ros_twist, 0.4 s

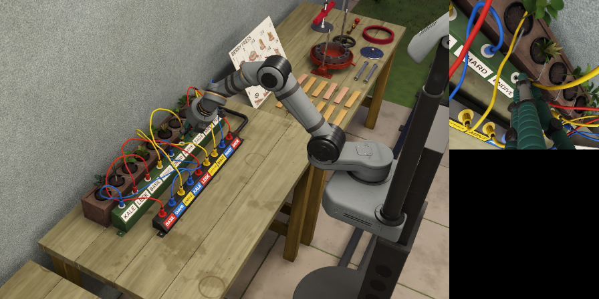R 736 81 131, 50 -10 -86, 86 7 50, 17. Base. Camera -121 1398 1417, 35 -67 -66, -87 -49 3

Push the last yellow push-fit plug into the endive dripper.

twist: {linear: {x: 0.004, y: -0.001, z: -0.031}, angular: {x: 0.04, y: -0.02, z: 0.00}}
gripper: {position: 0.007}
cmd_vel: {linear: {x: 0.000, y: 0.000}, angular: {z: 0.000}}
